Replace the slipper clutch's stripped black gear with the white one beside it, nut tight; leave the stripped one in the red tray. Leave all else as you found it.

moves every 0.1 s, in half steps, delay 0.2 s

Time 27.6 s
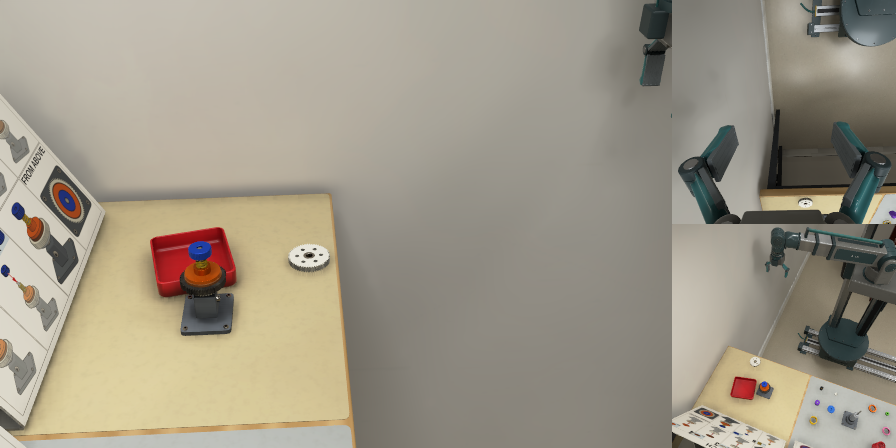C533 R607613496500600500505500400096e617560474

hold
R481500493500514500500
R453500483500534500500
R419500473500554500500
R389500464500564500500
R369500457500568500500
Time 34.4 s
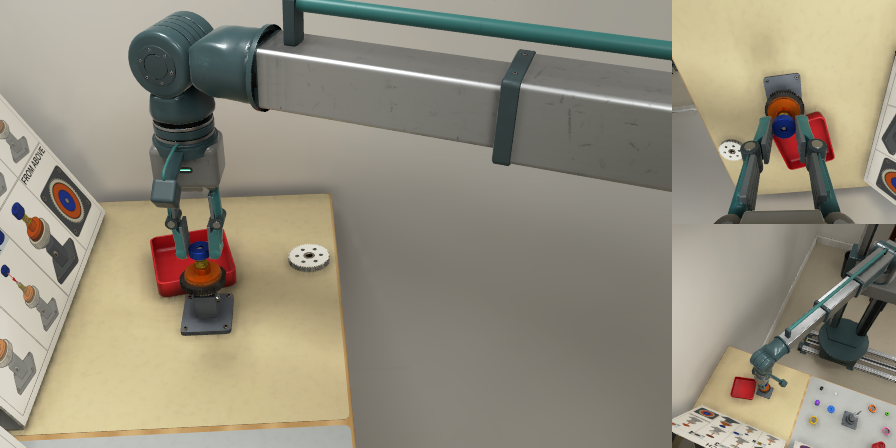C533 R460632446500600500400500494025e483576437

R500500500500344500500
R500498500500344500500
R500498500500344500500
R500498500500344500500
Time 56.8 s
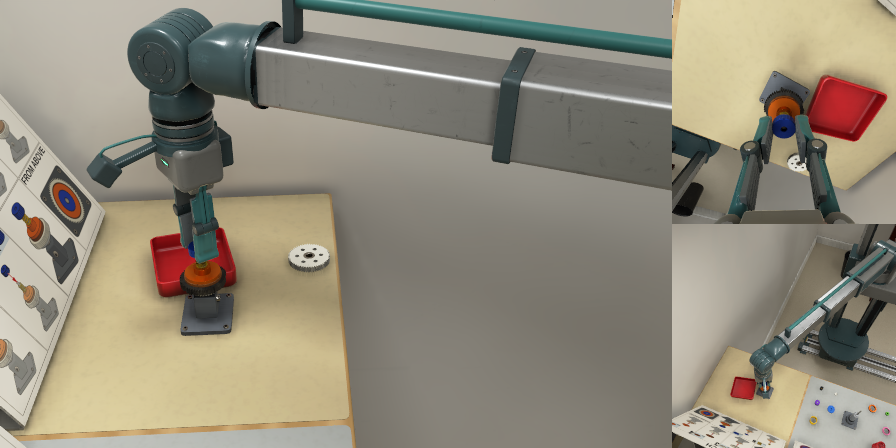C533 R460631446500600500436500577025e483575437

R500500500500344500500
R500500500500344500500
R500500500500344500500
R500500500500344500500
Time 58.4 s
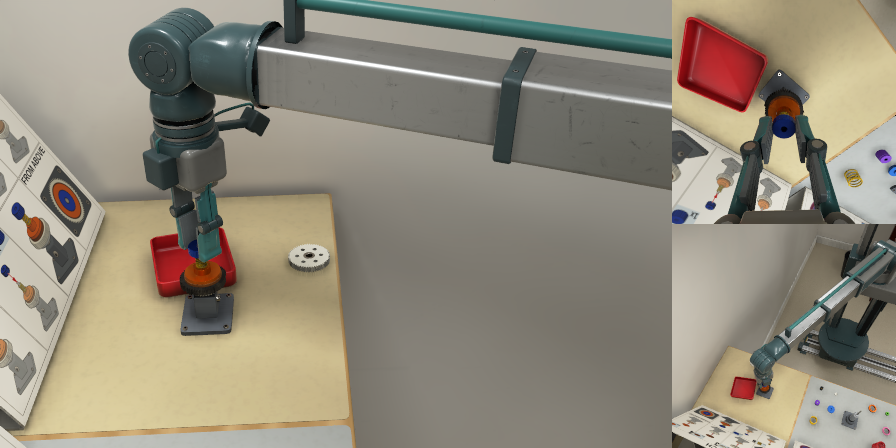C533 R460631446500600500578500438025e483575437

R500500500500344498500
R500500500500352498500
R500500500500390500500
hold
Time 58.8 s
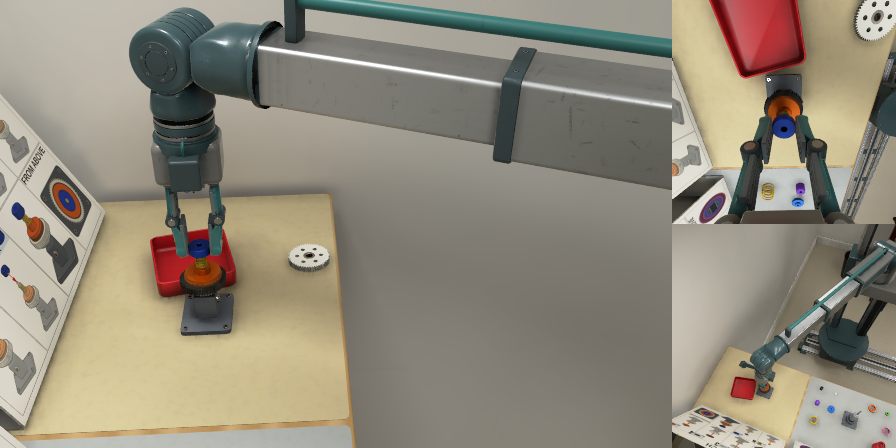C533 R460631446500600500599500516025e484575437

R500500500500472500500
hold
hold
hold
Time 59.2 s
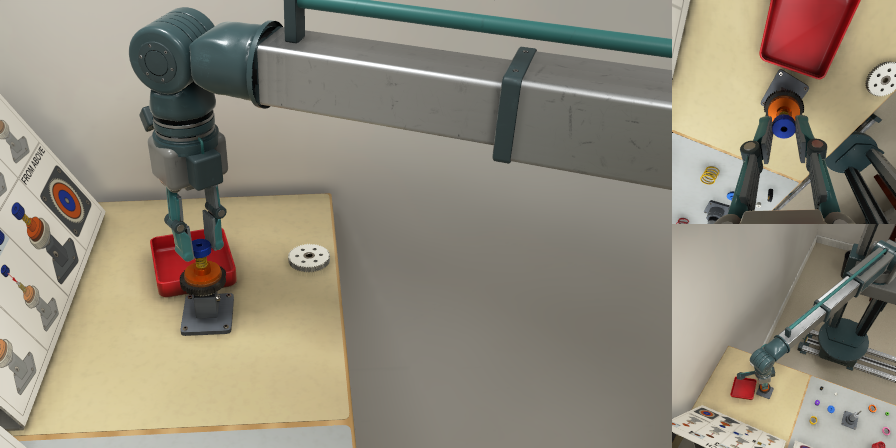C533 R460631446500600500580500560025e484575437

R500500500500500500510
R500500500500500500507
hold
hold
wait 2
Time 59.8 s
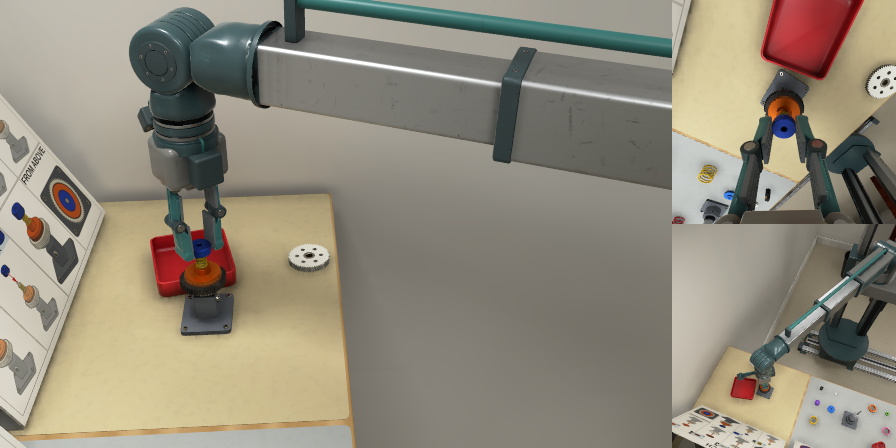C533 R460631446500600500579500561025e484575437

R500500500500508500500
R500500500500546500500
R500500500500592500500
R500500500500630500500
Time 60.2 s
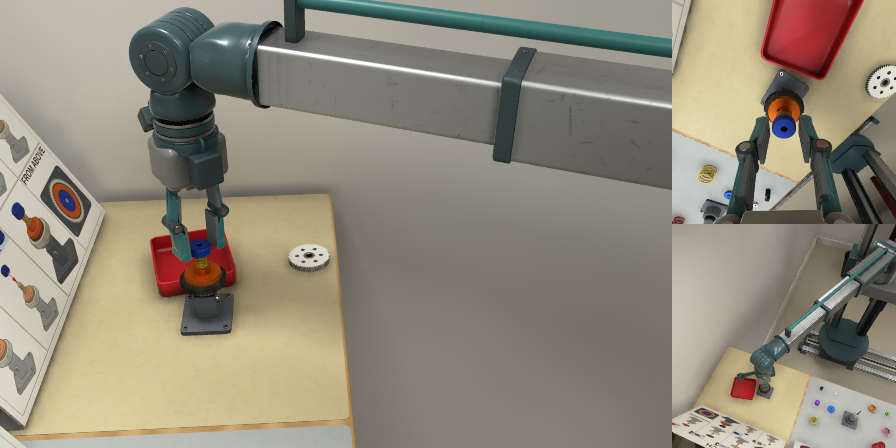C533 R460631446500600500580500560032e483575437

R500500500500648500500
R500500500500654500500
R500500500500654500500
R500500500500656500500
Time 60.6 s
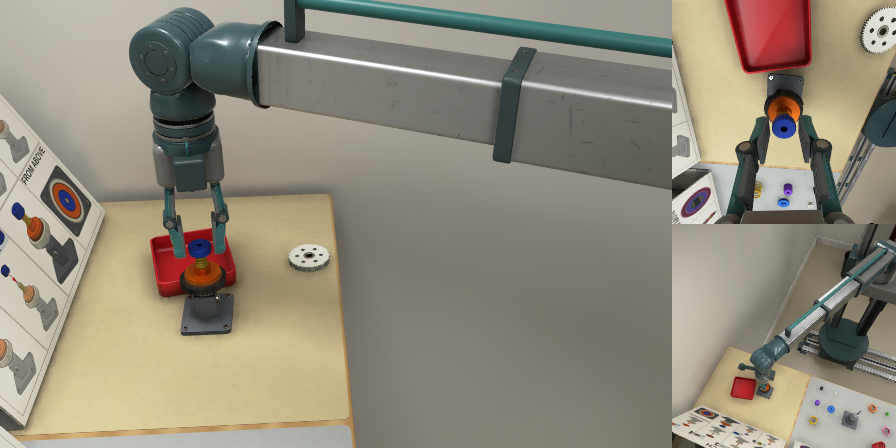C533 R460631446500600500600500508032e484575437

R500500500500656500500
R500500500500656500500
R500500500500656500500
R500500500498656500500
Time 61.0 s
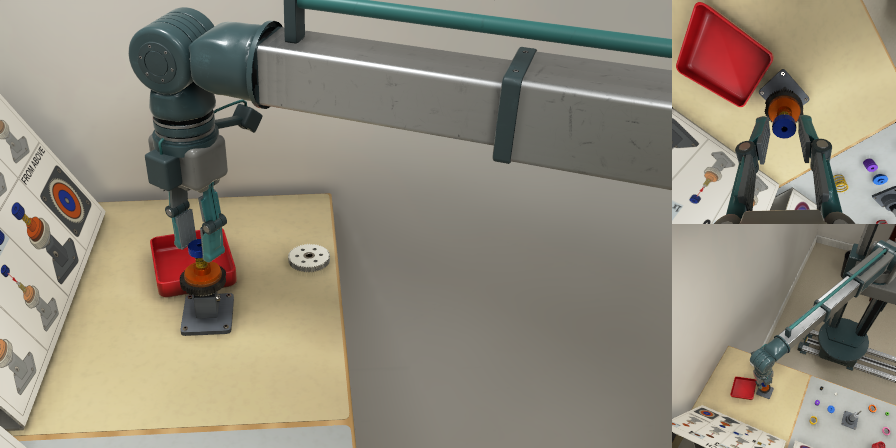C533 R460631446500600500573501432032e483575437

R500500500498656500500
R500500500500656500500
R500500500500656500500
R500500500500656500500
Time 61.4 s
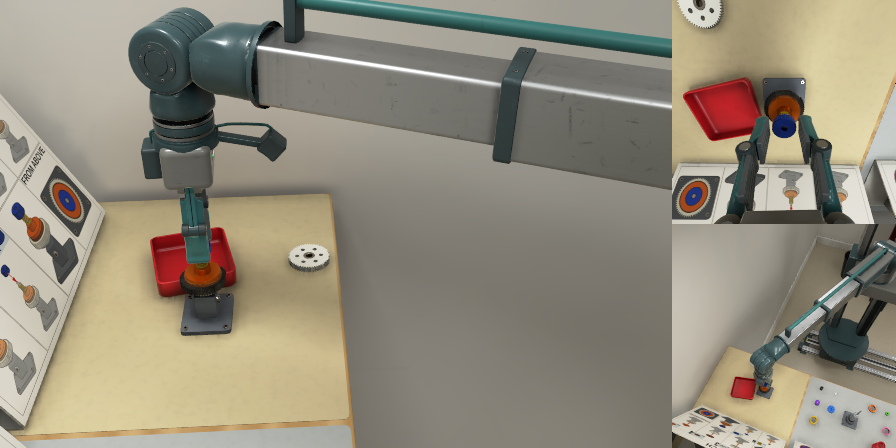C533 R460631446500600500498500400032e483575437

R500500500500656500500
R500500500500656500500
R500500500500656500500
R500500500500656500500
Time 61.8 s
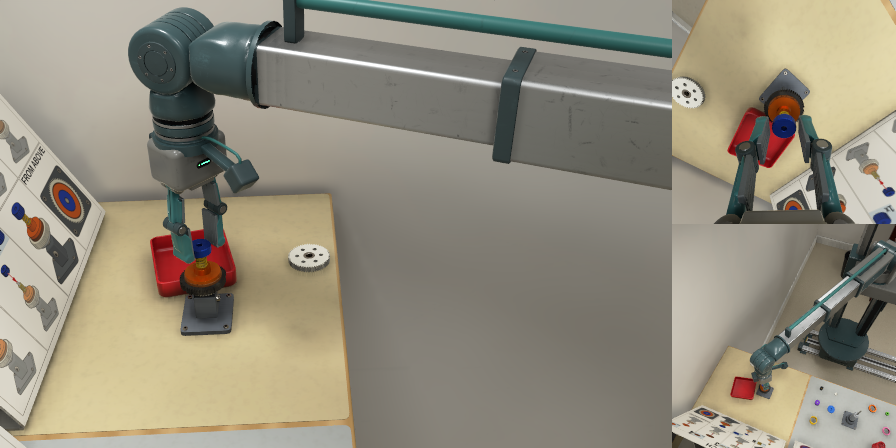C533 R460631446500600500425500434032e483575437

R500500500500656500500
R500500500500656500500
R500500500500656500500
R500500500500656500500
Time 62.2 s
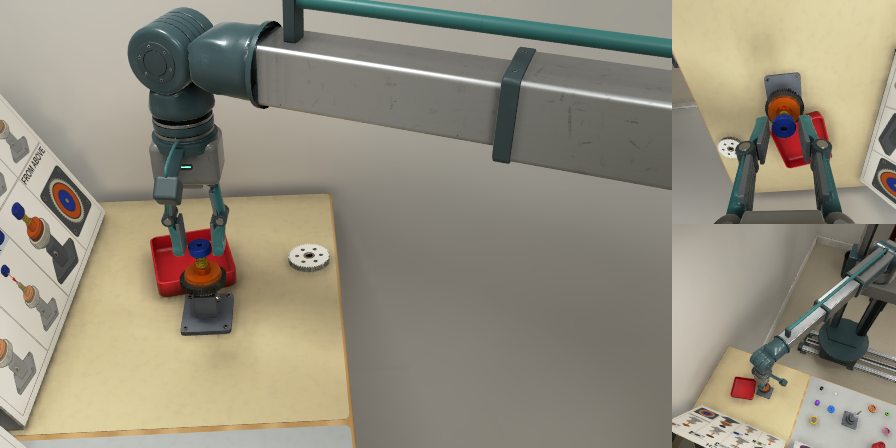C533 R460631446500600500401500512032e483575437

R500500500500656500500
R500500500500656500500
R500500500500648500500
R500500500500610500500
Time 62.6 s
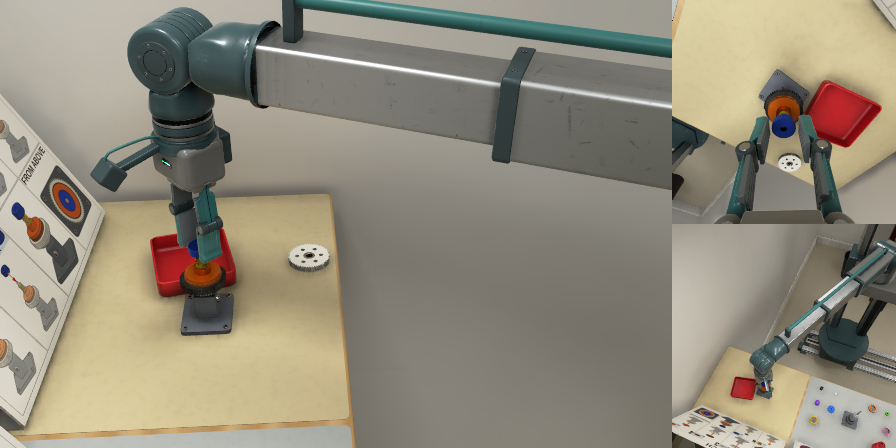C533 R460631446500600500442500582032e483575437

hold
hold
hold
hold
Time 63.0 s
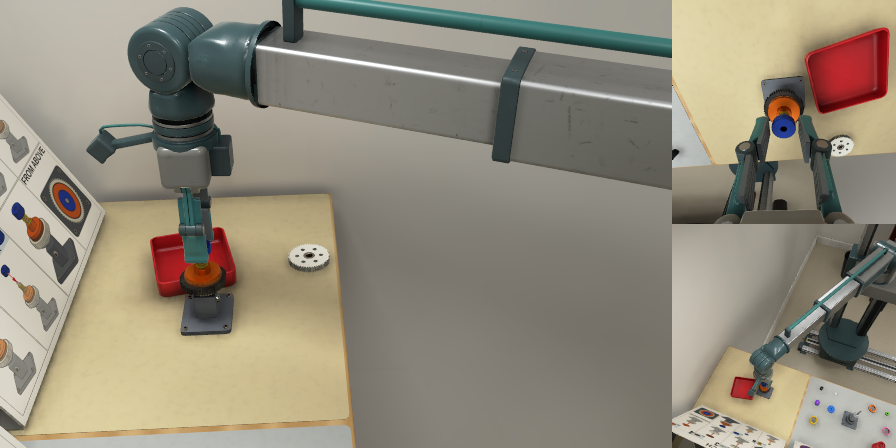C533 R460631446500600500504500600032e483575437

hold
R500500500500500500468
hold
hold
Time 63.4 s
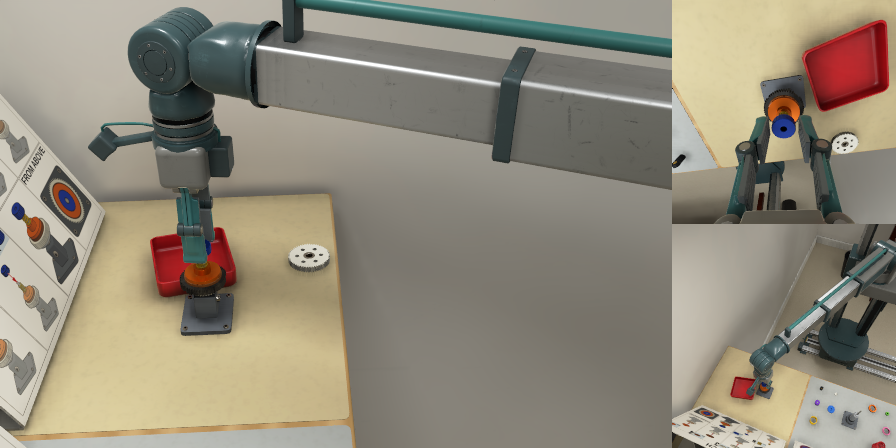C533 R460631446500600500508500600032e483575437

hold
hold
hold
R500500500500492500500
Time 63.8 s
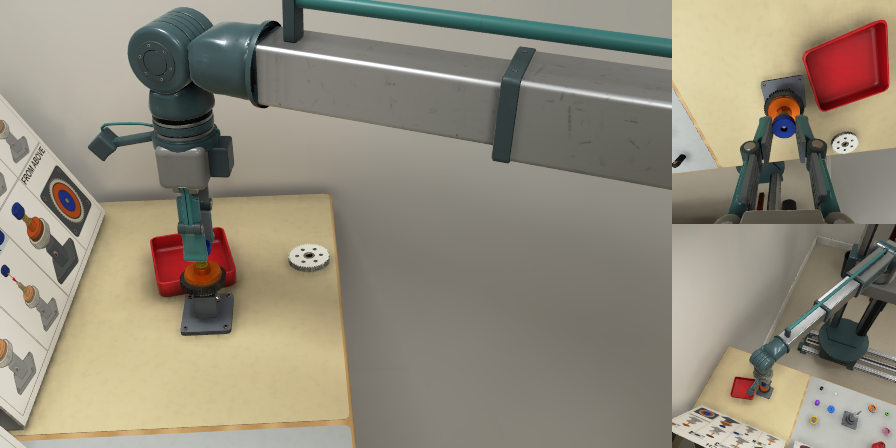C533 R460631446500600500508500600025e483575437

R500500500500454500500
R500500500500408500500
R500500500500372500500
R500500500500354500500
R500500500500348500500
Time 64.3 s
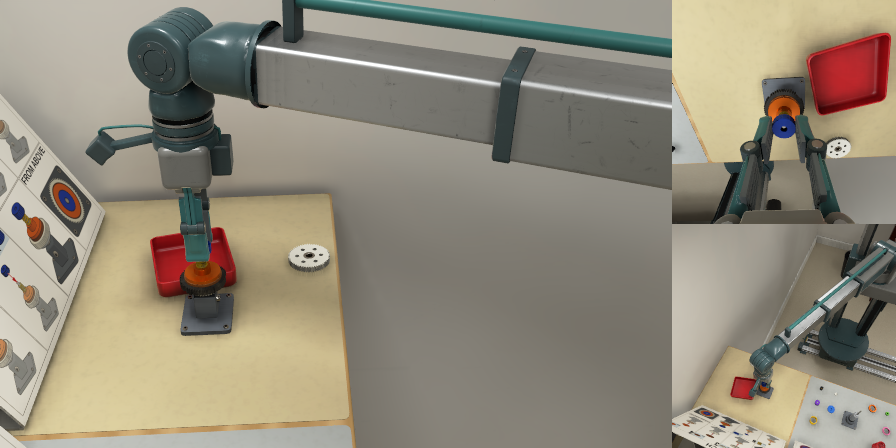C533 R460631446500600500489500599025e483575437

R500500500500344500500
R500500500500344500500
R500500500500344500500
R500500500500344500500
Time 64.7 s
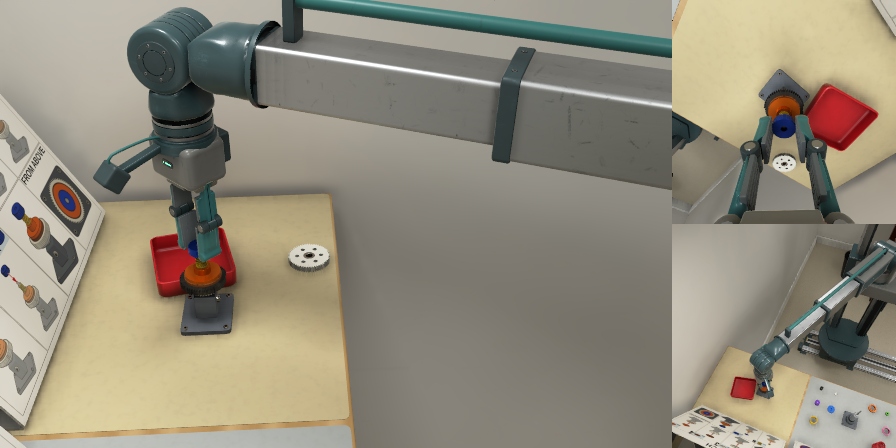C533 R460631446500600500422500562025e483575437

R500498500500344500500
R500498500500344500500
R500498500498344500500
R500498500498344500500
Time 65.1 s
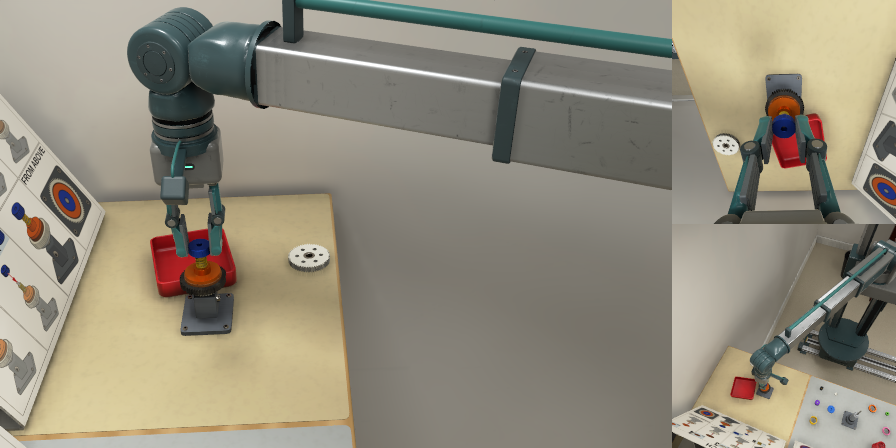C533 R460631446500600500401500483025e483575437

R500498500500344500500
R500498500500344500500
R500498500500344500500
R500498500500344500500
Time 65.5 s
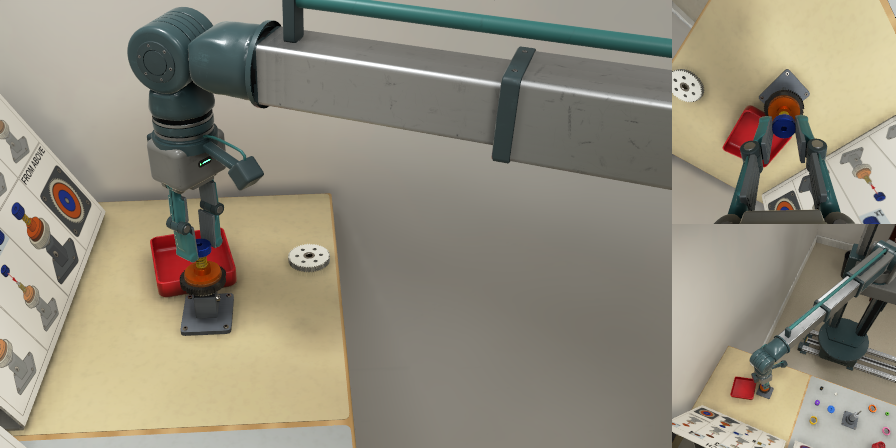C533 R460631446500600500446500416025e483575437

R500498500500344500500
R500498500498344500500
R500498500498344500500
R500498500498344500500
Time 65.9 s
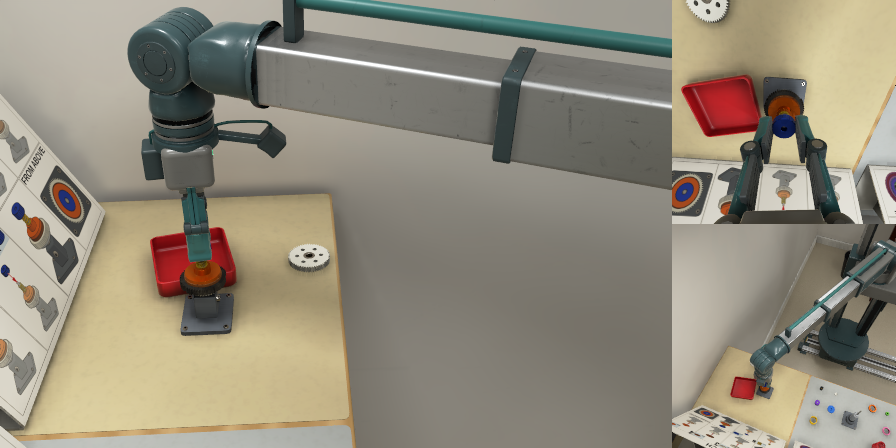C533 R460631446500600500526500404025e483575437

R500498500500342500500
R500498500500342500500
R500498500500344500500
R500498500500344500500
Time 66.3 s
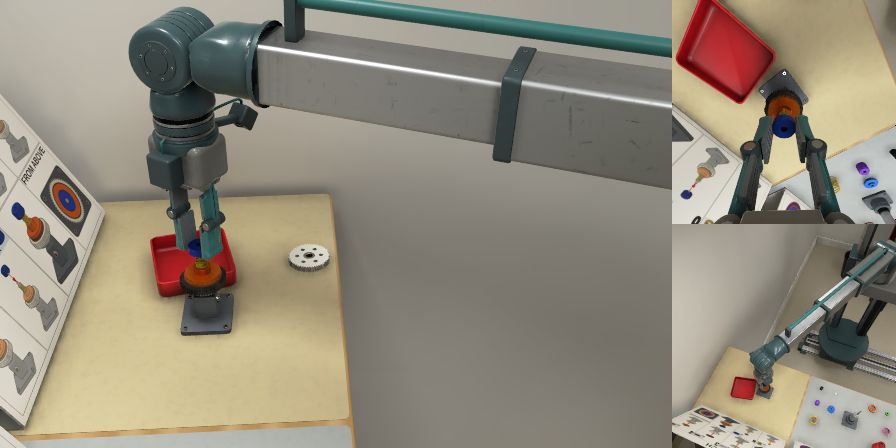C533 R460631446500600500589500455025e484575437

R500498500500352500500
R500498500500390500500
R500498500500436500500
hold
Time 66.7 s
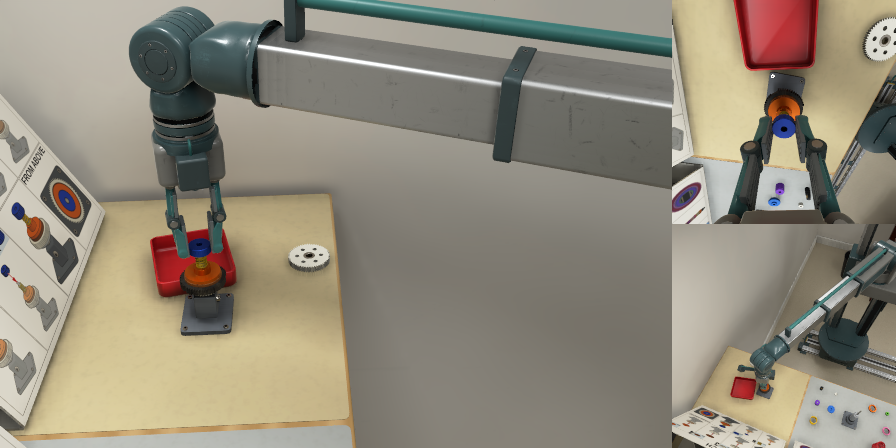C533 R460631446500600500593500536025e484575437

hold
hold
hold
R500498500500500500510
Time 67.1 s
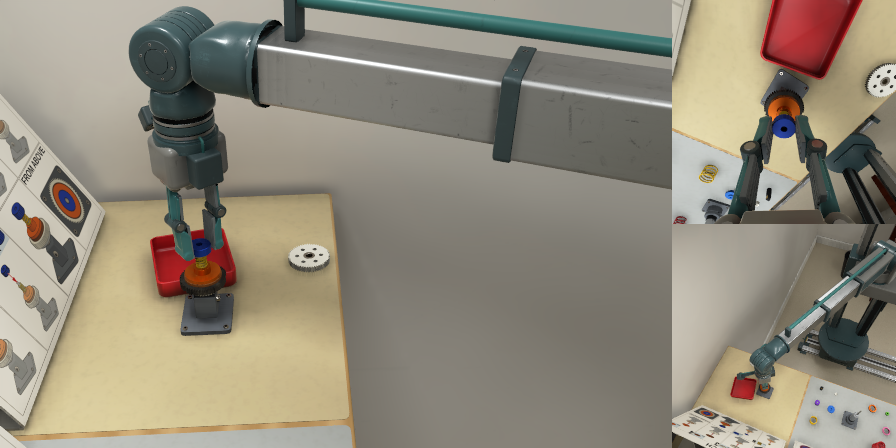C533 R460631446500600500580500560025e484575437

R500498500500500500507
hold
hold
hold
hold
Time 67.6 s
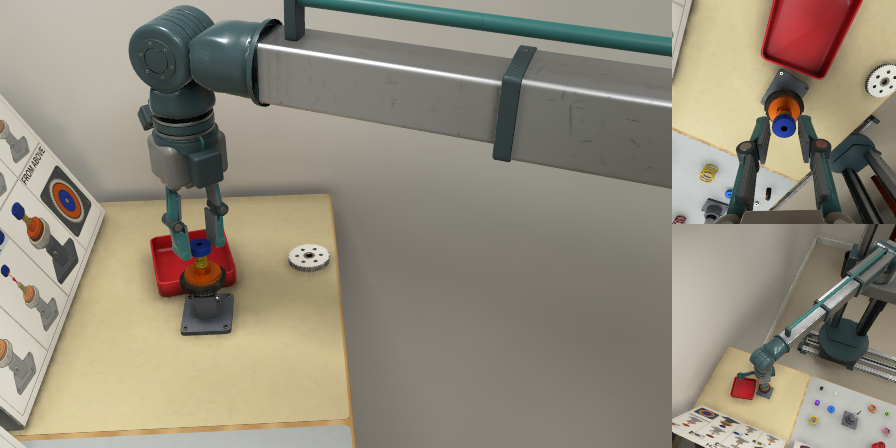C533 R460631446500600500580500560032e483574437

R500502500500508500500
R500502500500546500500
R500500500500592500500
R500500500500628500500
R500500500500646498500
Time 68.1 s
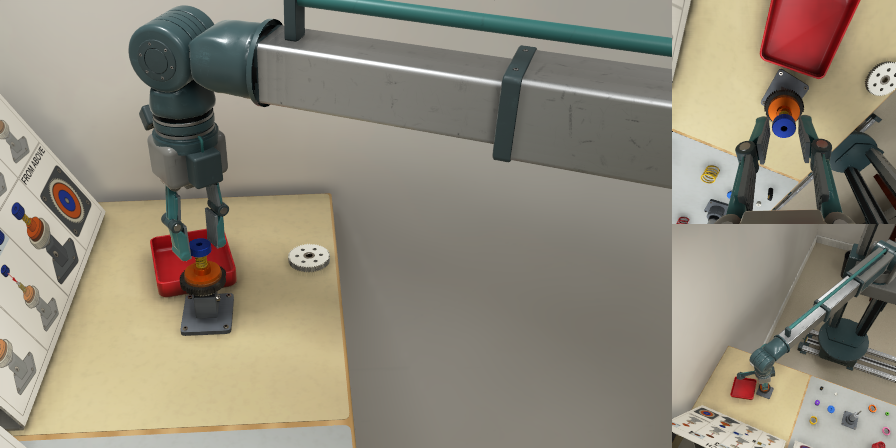C533 R460631446500600500583500556032e483575437

R500500500500652498500
R500500500500654498500
R500500500500656500500
R500500500500656500500
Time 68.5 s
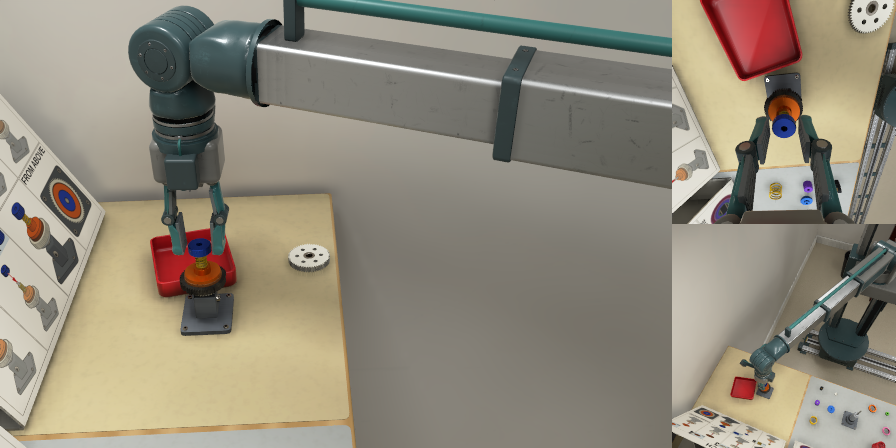C533 R460631446500600500599500488032e483575437

R500500500500656500500
R500500500500656500500
R500500500500656500500
R500500500500656500500
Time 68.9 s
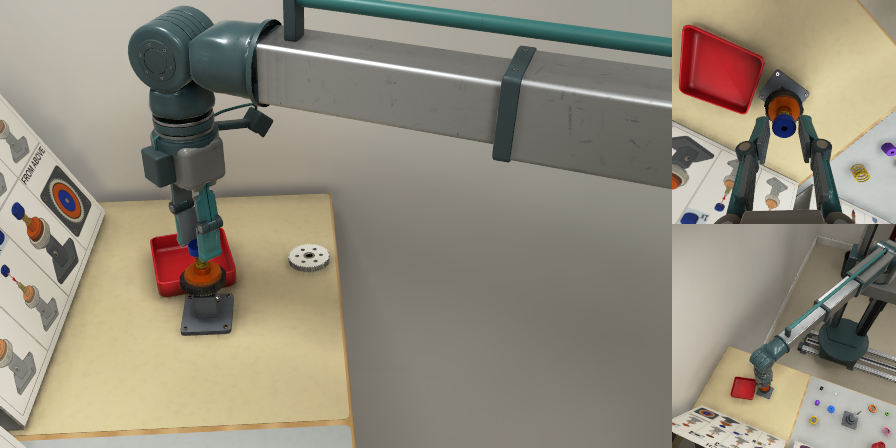C533 R460631446500600500558500418032e483575437

R500500500500656500500
R500500500500656500500
R500500500500656500500
R500500500500656500500
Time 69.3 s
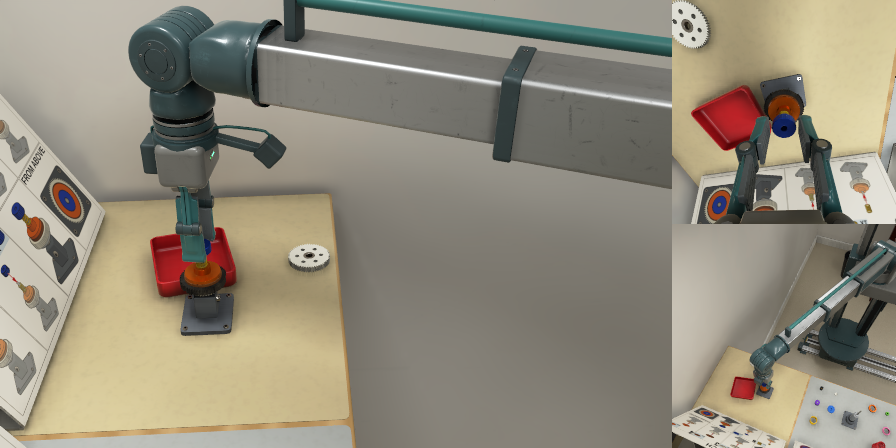C533 R460631446500600500478500402032e483575437

R500500500500656500500
R500500500500656500500
R500500500500656500500
R500500500500656500500
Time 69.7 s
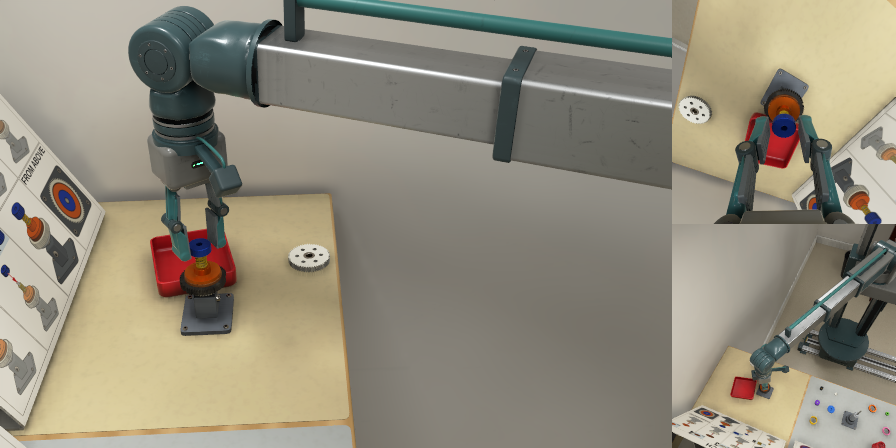C533 R460631446500600500413500451032e483575437

R500500500500656500500
R500500500500656500500
R500500500500656500500
R500500500500656500500
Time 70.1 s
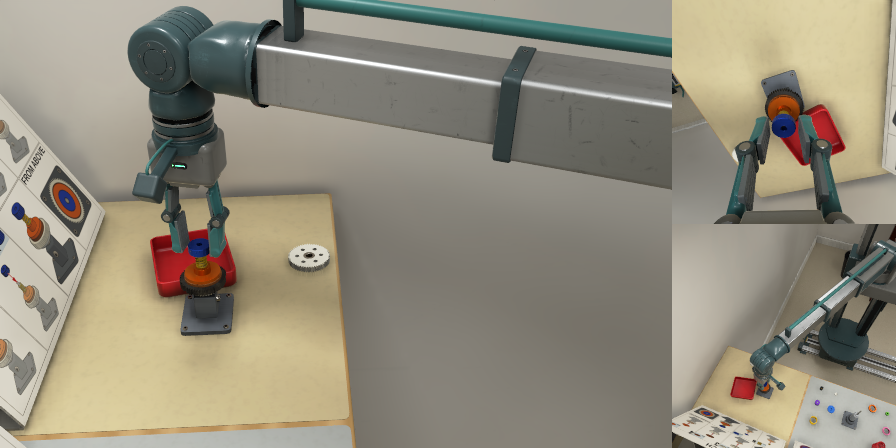C533 R460631446500600500405500532032e483575437

R500500500500656500500
R500500500500648500500
R500500500500610500500
hold
